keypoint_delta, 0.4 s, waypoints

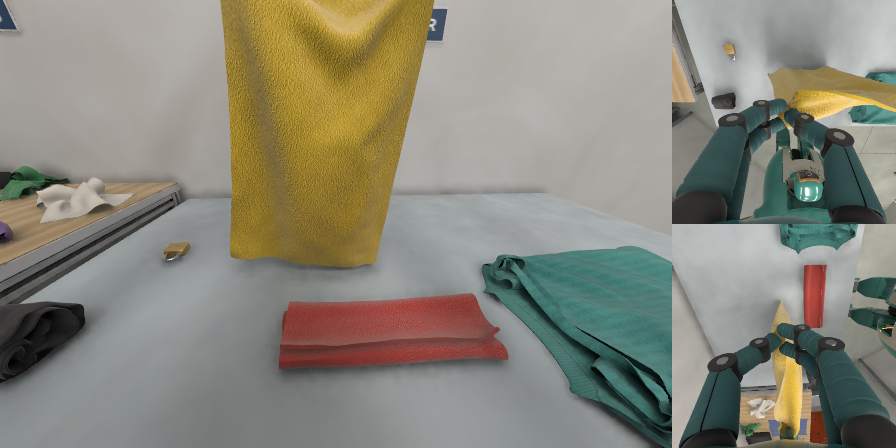R 109 -173 352, -1 100 0, 1 0 -100, 0, tips 0 -12 144, 12 1 146, -12 1 145. L -119 -174 351, 1 100 0, 100 -1 0, 0, tips 0 9 146, 12 -5 147, -12 -4 147. Base. Head 0 26. Camera 426, 0 44 90, 100 0 0

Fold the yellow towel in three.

R500499500t500525486i500480488m500483490 L500499500t500472483i500522488m500522488 B500500500
